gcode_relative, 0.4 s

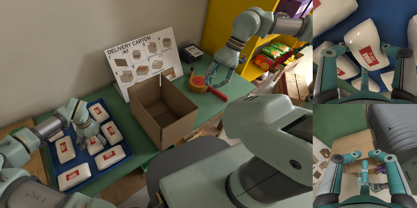R 390 -222 258, -9 42 -91, -82 49 30, 20, tips 0 -18 146, 16 9 147, -15 9 147. L 473 303 21, 0 -1 -100, -19 98 -1, 65, tips 0 43 146, 32 -20 146, -34 -21 146. Base. Camera 24 168 733, 58 -23 -78, -39 -92 -2

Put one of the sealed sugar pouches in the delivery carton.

T2 G91 G1 X-0.2 Y0.0 Z39.3 A0.0 B0.0 C0.0 S43.7
T2 M100 (thumb) 0.0 0.5 0.9
T2 M100 (index) 3.1 -1.5 1.7
T2 M100 (middle) -3.6 -1.3 1.5
